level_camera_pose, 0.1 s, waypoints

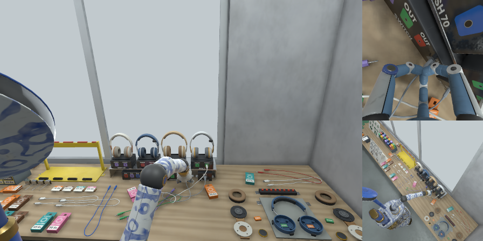R -2 749 1007, 8 80 60, 90 -31 30, 0, tips 0 -8 133, 5 4 130, -7 7 134. Base. Camera 784, -1 33 94, 100 4 0
R500687502508580560590469530000t500500500i500500500m500500500 B500500500

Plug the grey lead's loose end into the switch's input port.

R497684497t500494498i506502500m497499496
